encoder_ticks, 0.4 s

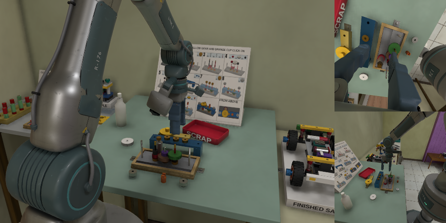R joints 31 23 112 -1 47 -99, 441 -247 136, -4 1 -100, -93 36 4, 51. Torso joints 317. Base. Camera -412 -162 579, 91 -6 -40, -7 -100 0
2396,2308,3327,2038,2582,924,51,317,0,0,2048

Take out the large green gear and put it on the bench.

2414,2304,3434,2040,2467,906,51,317,0,0,2048
